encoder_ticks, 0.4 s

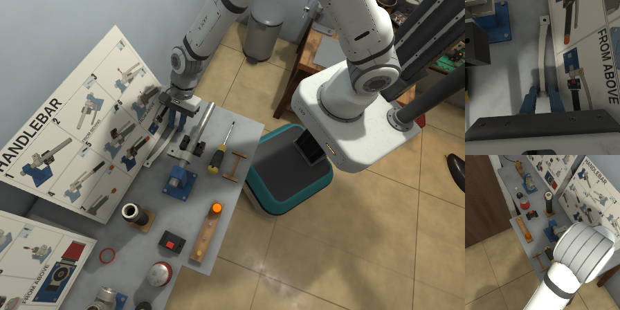R joints 32 42 112 -123 -27 -118, 555 -204 21, 34 24 -91, 57 -82 -1, 22. Torso joints 497. Camera 685 174 745, -30 -26 -92, -85 52 13
2408,2525,3323,646,1737,710,22,497

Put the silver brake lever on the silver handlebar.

2407,2534,3322,660,1743,694,22,497
